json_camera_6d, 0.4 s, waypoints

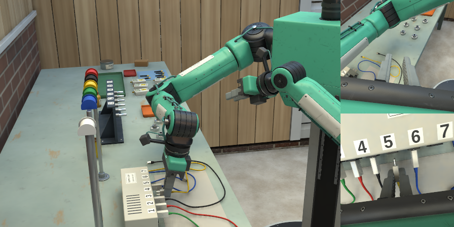R -9 220 1255, -20 92 33, -14 -36 92, 9. L 190 -51 1332, -59 22 78, 81 10 58, 22. Camera 700, -3 -93 -36
{"right": {"position": [-0.009, 0.220, 1.255], "rotation": [-0.969, -0.142, -0.202, -0.139, -0.360, 0.922], "gripper": 0.009}, "left": {"position": [0.190, -0.051, 1.332], "rotation": [-0.053, -0.969, 0.241, 0.805, 0.101, 0.584], "gripper": 0.022}}

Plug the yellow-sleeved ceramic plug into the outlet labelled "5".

{"right": {"position": [-0.009, 0.220, 1.255], "rotation": [-0.969, -0.142, -0.202, -0.139, -0.360, 0.922], "gripper": 0.000}, "left": {"position": [0.190, -0.051, 1.332], "rotation": [-0.053, -0.969, 0.241, 0.806, 0.101, 0.584], "gripper": 0.022}}
